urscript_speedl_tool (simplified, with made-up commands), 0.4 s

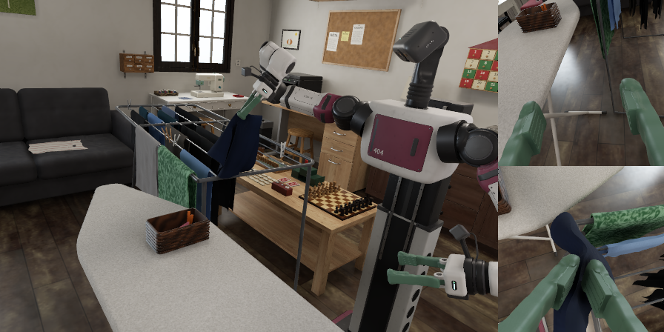R -4 221 1104, -56 82 -6, -13 -1 99, 5. L 362 424 606, -75 34 57, 60 0 80, 71. Camera 1413, 3 34 94, 100 -8 0

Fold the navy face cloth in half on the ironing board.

right: speedl(in_tool([-0.064, -0.246, -0.046, 0.77, 0.17, -1.17]), a=5)
right: rq_move(242)
left: speedl(in_tool([0.000, 0.000, 0.000, 0.00, 0.00, 0.00]), a=5)
left: rq_move(74)
